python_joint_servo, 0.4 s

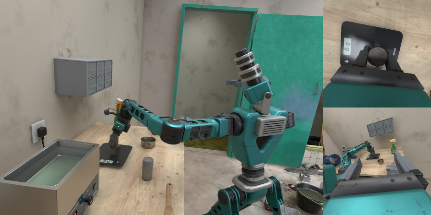R joints 72 18 -12 138 -98 80 35, 275 -7 393, 26 96 -7, 96 -26 -6, 94. L joints 80 103 -74 89 77 -81 -134, 320 683 80, 20 32 -93, 86 -51 1, 48. Torso joints 158. Camera -665 907 534, 87 -43 -25, -42 -90 8
right.servo_j([1.262, 0.311, -0.213, 2.414, -1.711, 1.391, 0.613])
right.gripper.move(0.094)
left.servo_j([1.389, 1.803, -1.283, 1.549, 1.345, -1.408, -2.347])
left.gripper.move(0.048)
torso.move(0.158)

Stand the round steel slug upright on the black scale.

right.servo_j([1.260, 0.312, -0.210, 2.416, -1.709, 1.391, 0.612])
left.servo_j([1.376, 1.805, -1.301, 1.548, 1.343, -1.377, -2.338])
left.gripper.move(0.039)
